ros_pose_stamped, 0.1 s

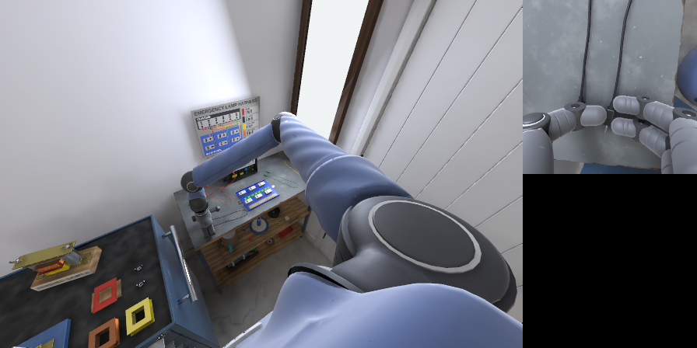R 693 -178 801, 14 -2 -99, -96 25 -14, 6, tips 0 -16 154, 15 13 157, -15 13 157. Base. Head -41 41. Camera 119 -61 1641, 56 -49 -66, -66 -75 0
pose: {position: {x: 0.6931, y: -0.1780, z: 0.8008}, orientation: {x: -0.612, y: 0.788, z: -0.051, w: 0.047}}
gripper: {position: 0.0061}
thumb: {thumb_x: 0.0000, thumb_y: -0.0156, thumb_z: 0.1543}
index: {index_x: 0.0152, index_y: 0.0131, index_z: 0.1566}
middle: {middle_x: -0.0152, middle_y: 0.0130, middle_z: 0.1570}
base: {forward: 0.0000, left: 0.0000, turn_left: 0.000}
head: {pan: -0.718, tilt: 0.721}

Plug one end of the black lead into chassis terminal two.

pose: {position: {x: 0.6926, y: -0.1789, z: 0.7961}, orientation: {x: -0.612, y: 0.788, z: -0.050, w: 0.046}}
gripper: {position: 0.0185}
thumb: {thumb_x: 0.0000, thumb_y: -0.0216, thumb_z: 0.1602}
index: {index_x: 0.0152, index_y: 0.0211, index_z: 0.1616}
middle: {middle_x: -0.0152, middle_y: 0.0210, middle_z: 0.1610}
